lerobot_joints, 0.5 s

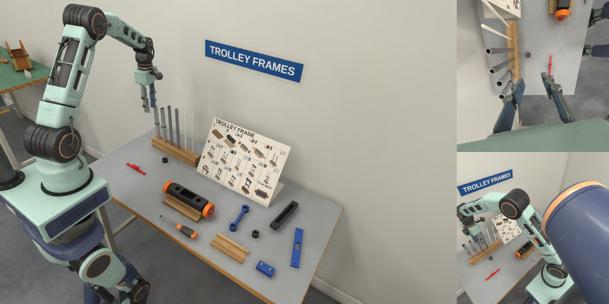R joints -17 35 3 85 -2 60 96, 553 182 337, -1 -1 -100, -97 -26 1, 45. Torso joints 435. Base. Camera -261 -759 974, 69 41 -60, 55 -83 6
{"j1.pos": -17.3, "j2.pos": 35.5, "j3.pos": 2.9, "j4.pos": 84.9, "j5.pos": -2.2, "j6.pos": 60.2, "j7.pos": 95.9, "grip.pos": 32, "t1.pos": 435.5, "forward.pos": 0.0, "left.pos": 0.0, "turn_left.pos": 0.0}

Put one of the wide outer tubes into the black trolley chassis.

{"j1.pos": -21.3, "j2.pos": 56.9, "j3.pos": 2.5, "j4.pos": 49.0, "j5.pos": -2.3, "j6.pos": 73.8, "j7.pos": 98.2, "grip.pos": 32, "t1.pos": 435.5, "forward.pos": 0.0, "left.pos": 0.1, "turn_left.pos": 0.0}
